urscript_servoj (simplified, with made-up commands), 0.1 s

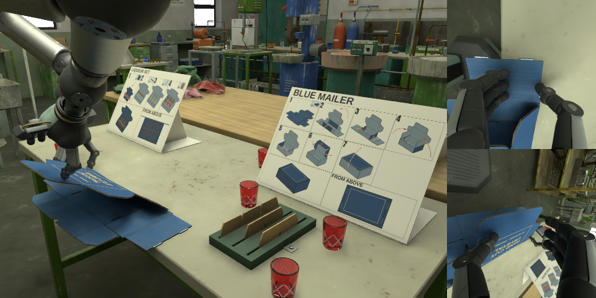R joints 78 62 -105 134 -36 2 53, 329 -55 958, -8 70 -71, -14 69 70, 80, tips 0 -50 145, 23 48 147, 0 48 147, -23 48 147. L joints 86 35 -122 98 -57 -7 -27, 473 209 799, -2 0 -100, 100 3 -2, 44, tips 0 33 144, 23 -28 145, 0 -29 145, -23 -29 145. Torso joints 789. Base. Camera 99 -822 1220, 65 68 -33, 72 -69 -1
right: servoj([1.3648, 1.0738, -1.8286, 2.3380, -0.6256, 0.0297, 0.9271])
right: rq_move(93)
right: set_thumb([0.000, -0.050, 0.145])
right: set_index([0.023, 0.048, 0.147])
right: set_middle([0.000, 0.048, 0.147])
right: set_ring([-0.023, 0.048, 0.147])
left: servoj([1.5014, 0.6153, -2.1307, 1.7120, -0.9929, -0.1160, -0.4721])
left: rq_move(167)
left: set_thumb([0.000, 0.033, 0.144])
left: set_index([0.023, -0.028, 0.145])
left: set_middle([0.000, -0.029, 0.145])
left: set_ring([-0.023, -0.029, 0.145])
set_torso([0.789])
set_base([0.000, 0.000, 0.0000])

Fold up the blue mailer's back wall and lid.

right: servoj([1.3665, 1.0712, -1.8273, 2.3342, -0.6267, 0.0334, 0.9299])
right: rq_move(90)
right: set_thumb([0.000, -0.051, 0.144])
right: set_ring([-0.023, 0.047, 0.147])
left: servoj([1.4778, 0.6134, -2.1403, 1.7033, -0.9593, -0.1533, -0.4759])
left: rq_move(173)
left: set_thumb([0.000, 0.030, 0.144])
left: set_index([0.023, -0.027, 0.146])
left: set_middle([0.000, -0.028, 0.146])
left: set_ring([-0.023, -0.027, 0.146])
set_torso([0.788])
set_base([0.000, 0.000, 0.0001])
